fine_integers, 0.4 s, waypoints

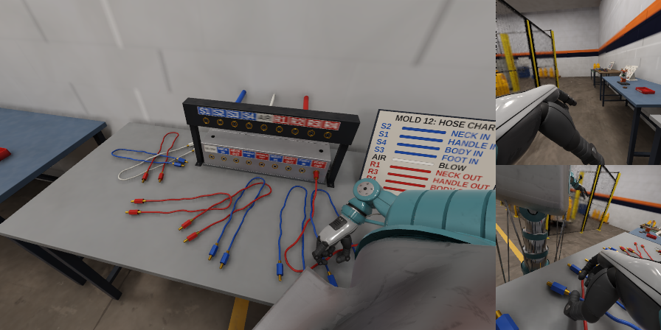R 133 -390 859, -35 31 -88, 54 84 8, 14, tips 17 26 106, 17 68 107, 6 43 74. L 394 476 1064, 68 -21 -70, -52 -82 -25, 72, tips 15 12 123, 16 -106 124, 6 -44 74. Base. Head -42 42. Camera 106 -56 1449, 55 -50 -67, -67 -74 0
13273,-38950,85928,-7335,-25821,-2869,1427,1706,2619,10596,1748,6770,10739,598,4322,7440,39420,47568,106440,-27184,9438,-11986,7185,1517,1229,12299,1558,-10553,12380,614,-4360,7405,0,0,0,-7326,7346

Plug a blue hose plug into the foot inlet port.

10934,-37012,82006,-7476,-25872,-2840,1445,1710,2597,10606,1745,6781,10744,598,4324,7453,39422,47567,106439,-27184,9436,-11988,7183,1516,1195,12311,1576,-10565,12422,616,-4359,7394,17,10,-1,-7316,7343
